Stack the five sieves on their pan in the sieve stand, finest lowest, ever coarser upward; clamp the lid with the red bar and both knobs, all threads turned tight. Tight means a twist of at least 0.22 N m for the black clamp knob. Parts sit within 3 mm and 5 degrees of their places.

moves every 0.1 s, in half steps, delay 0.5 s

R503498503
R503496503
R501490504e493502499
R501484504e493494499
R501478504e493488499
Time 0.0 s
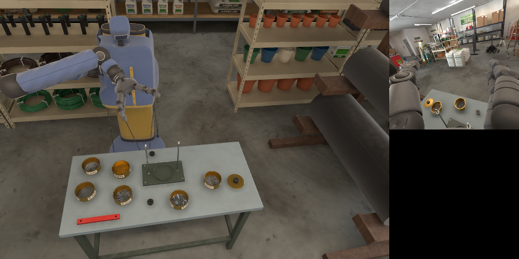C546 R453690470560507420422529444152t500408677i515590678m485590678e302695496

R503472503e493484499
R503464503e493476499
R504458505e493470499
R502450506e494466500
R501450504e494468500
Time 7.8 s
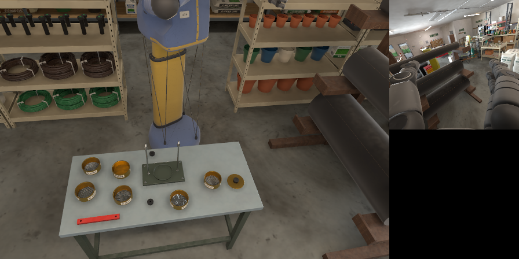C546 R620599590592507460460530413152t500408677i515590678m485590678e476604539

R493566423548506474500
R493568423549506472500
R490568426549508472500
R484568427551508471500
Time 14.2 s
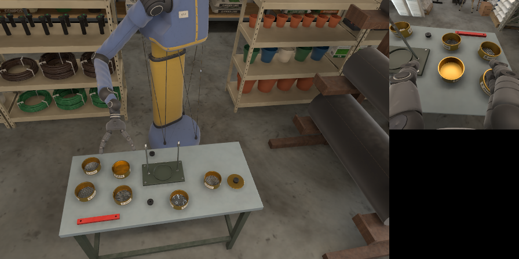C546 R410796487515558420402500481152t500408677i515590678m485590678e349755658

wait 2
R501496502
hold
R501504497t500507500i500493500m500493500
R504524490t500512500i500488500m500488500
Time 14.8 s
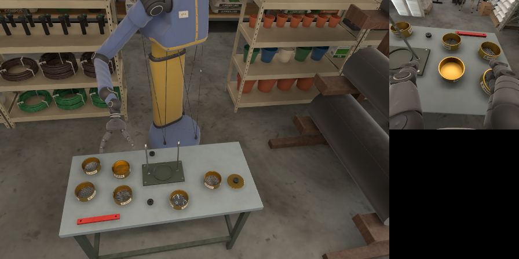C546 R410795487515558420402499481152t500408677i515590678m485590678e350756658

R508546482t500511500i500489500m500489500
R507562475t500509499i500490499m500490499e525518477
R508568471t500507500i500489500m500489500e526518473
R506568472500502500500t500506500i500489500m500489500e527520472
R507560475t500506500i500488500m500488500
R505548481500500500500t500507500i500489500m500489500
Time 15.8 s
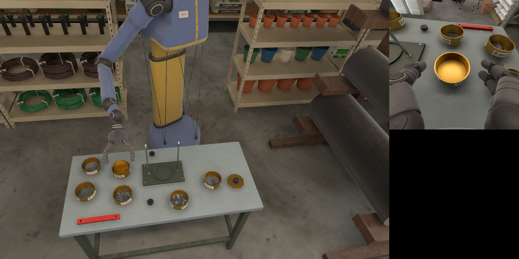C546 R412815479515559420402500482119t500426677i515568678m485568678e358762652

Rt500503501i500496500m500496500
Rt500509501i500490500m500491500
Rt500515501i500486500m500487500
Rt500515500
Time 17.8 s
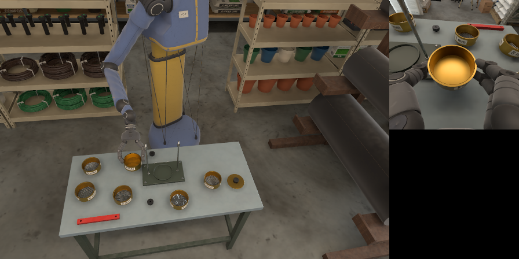C546 R435812485511559420401499486096t500436677i515555678m485553678e367769654

R588498488500504500500e558526457
R582500478e557520454
R565504474e551516456
R551506471e545512461
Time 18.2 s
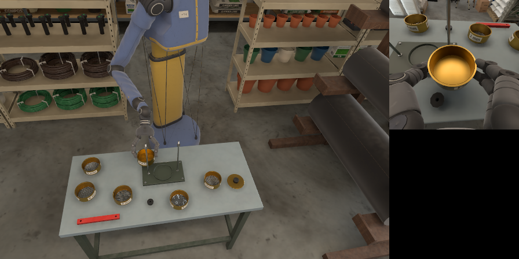C546 R453810493507559419400500491096t500436677i515555678m485553678e377775655

R536506471e536508466
R523506471e529506471
R511506478e520504479
R505502485e512502487
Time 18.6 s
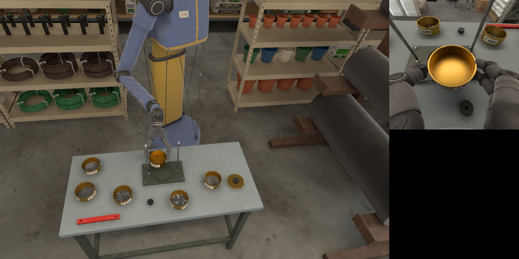C546 R470812488505559419400500493096t500436677i515555678m485553678e390780645

R502500495
hold
hold
hold
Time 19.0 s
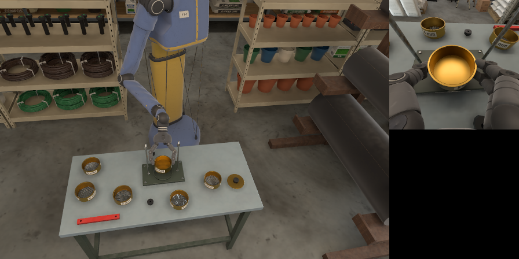C546 R476814481505559419400500493096t500436677i515555678m485553678e396782639

R501496502
hold
hold
hold
hold
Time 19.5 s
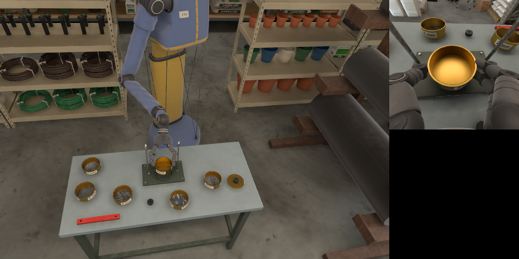C546 R476814480506559419400500493096t500436677i515555678m485553678e397782638

hold
R500496504
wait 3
R500498496
R499502487
R499504486
R499506487
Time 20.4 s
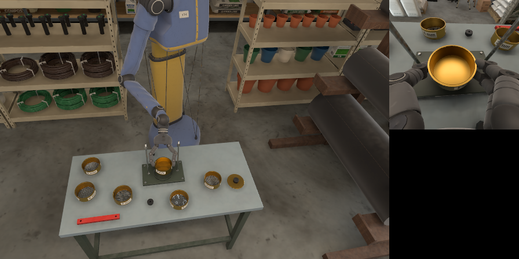C546 R476815480506559419400500493096t500436677i515555678m485553678e396782639

R500506494
R500508500
R501508502
R501508504
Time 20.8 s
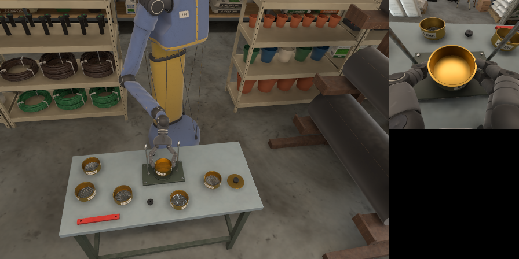C546 R476816478506559419400500493096t500436677i515555678m485553678e398782637

R501506504
R500502504
R500502504e498498494
hold
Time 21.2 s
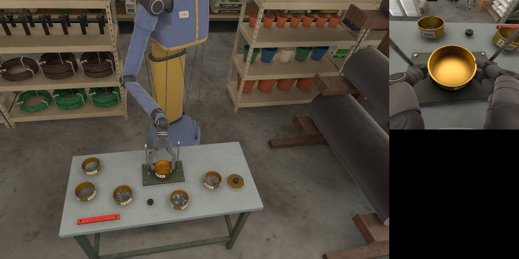C546 R476818476506559419400500493096t500436677i515555678m485553678e399782637

hold
R501500502t500509501i500492500m500493500
R501498502t500501500i500500501m500500501
R500498504t500499500i500502500m500502500
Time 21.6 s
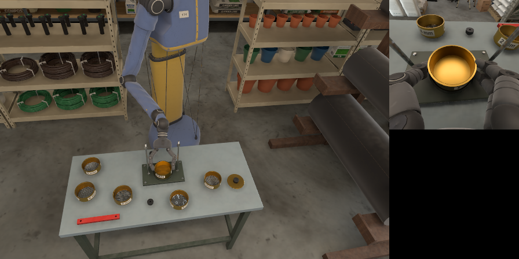C546 R476819477506559419400500493096t500436676i515555678m485553678e399782637

R501496508t500497500i500502500m500503500
R500492522t500496500i500503500m500503500
R501488536t500494500i500509500m500510500
R507482549498500501500t500487500i500517500m500518500e484498524
R519474557498498501500t500484500i500520500m500523500e482498525
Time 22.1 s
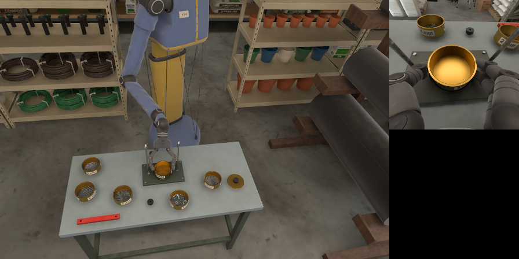C546 R476819477506559419400500493099t500434676i515557679m485555679e399782637

R538466562498496501500t500490500i500515499e489500522
R559458562498494501500t500496500e501504513
R580460554498492501500e517506500
R592466541498492501500e536510488
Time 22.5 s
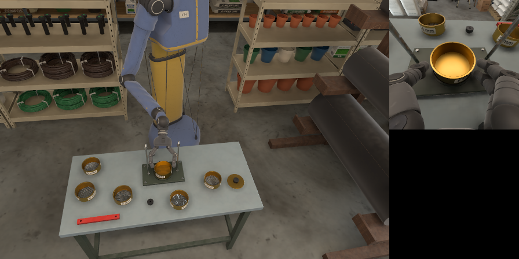C546 R477817483506559419400500493116t500427677i515566679m485565679e396782641

R600476524498494501500i500501500e553514477
R604486508497494499500e565516468
R607496494499494498500e573514462
R605502482500494500500e581512459
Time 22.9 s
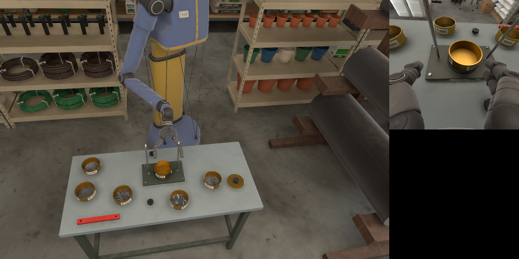C546 R488810496510558419401500488142t500417677i515581678m485581679e396783644

R600502469498494501500e581508455
R596502459e580504453
R589496447499494498500e578498452
R584492441499492498500e571494452
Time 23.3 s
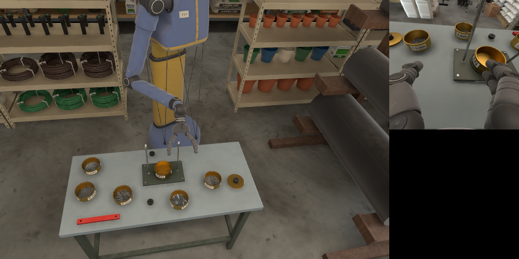C546 R511807498514557419401500484143t500417677i515582678m485581679e410786637

R571490439499492498500e563490453
R561492441499492498500e556490458
R546500449500492500500
R533506459500494500500
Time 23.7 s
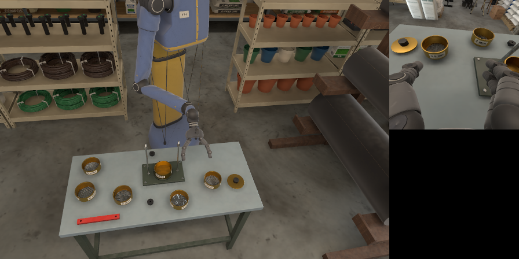C546 R532808489516556419402500480143t500417677i515582678m485581679e428786627

R519510473499496498500
R509514486
R502508495
R500500500
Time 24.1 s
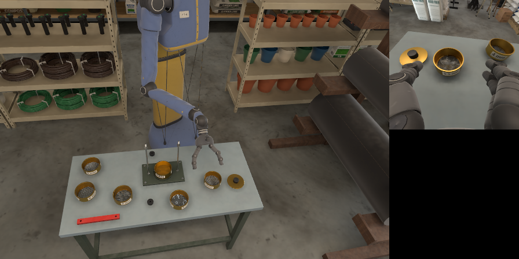C546 R546808475520556420403499475142t500417677i515582678m485581679e441784617

hold
hold
hold
R501514493t500509500i500491500m500493499
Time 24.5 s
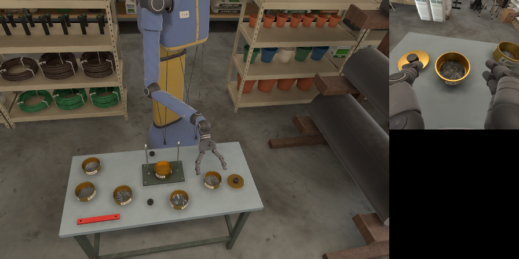C546 R550811471522555420404500473142t500417677i515582678m485581679e445784616

R504534483t500513500i500488500m500490499e511494489
R507542480i500488500m500489500e514494486
R505542481t500507500i500488500m500488500e516494487
R505532485t500504500i500488500m500488500
R502518488t500504500i500488500m500488500
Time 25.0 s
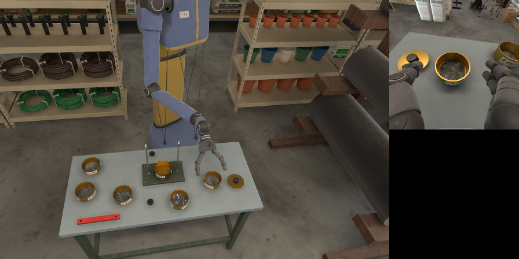C546 R550811470522555420404500473142t500417677i515581678m485581679e445784615

R501506497t500506500i500489500m500488500
R501500502t500508500i500495500m500495500
Rt500495500i500499500m500495500
Rt500501500i500497500m500498500
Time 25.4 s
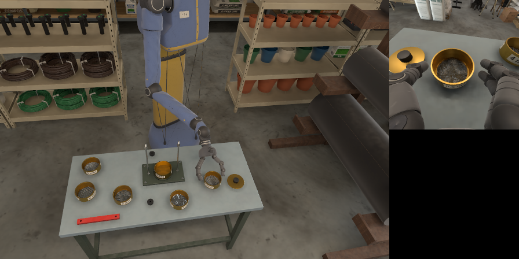C546 R551821465522555420404500473113t500430677i515566678m485567678e448783613

Rt500508501i500492500m500493500
Rt500517501i500487500m500489500
Rt500517500m500488499
Rt500520500i500483499m500484499
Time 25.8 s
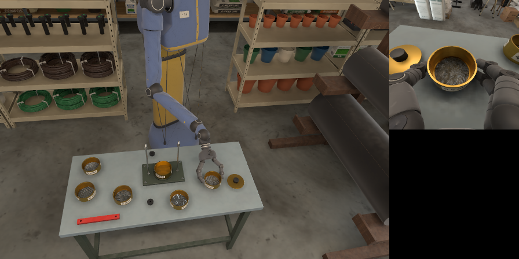C546 R551823464522555420404500473100t500434677i515557678m485556678e449782613

R499492503
R495476509
R487458516
R471452535498502501500e463508515
R452454553e445512529
